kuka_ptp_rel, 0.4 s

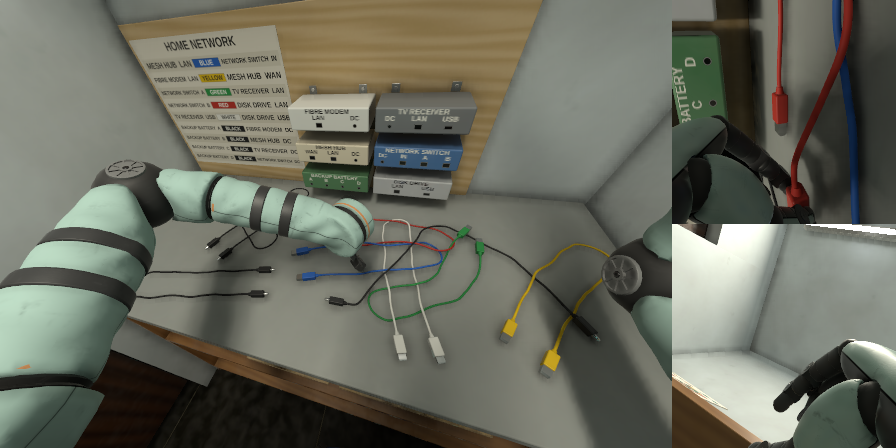R joints 98 20 16 107 -139 57 136, 506 -84 603, 74 63 21, -44 22 87, 16, tips 12 19 105, 13 59 105, 6 36 62. L joints 105 54 -92 112 85 -123 106, 588 202 24, 7 68 -73, -99 10 0, 3, tips 13 -28 105, 13 -51 105, 6 -36 62. Torso joints 113. Base. Head 17 27. Camera 247 27 414, 66 26 -70, 27 -96 -9

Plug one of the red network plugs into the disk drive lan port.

R: PTP_REL {A1 -0.01, A2 -0.03, A3 -0.02, A4 -0.06, A5 0.03, A6 -0.04, A7 -0.05}
R: GRIP(16.3)
L: PTP_REL {A1 1.19, A2 3.68, A3 5.73, A4 4.61, A5 -7.03, A6 8.88, A7 -17.77}
L: GRIP(0.0)
L: SET_thumb({thumb_x 0.1, thumb_y -2.1, thumb_z -0.7})
L: SET_index({index_x 0.5, index_y 2.3, index_z -0.8})
L: SET_middle({middle_x 0.0, middle_y -0.1, middle_z -2.5})
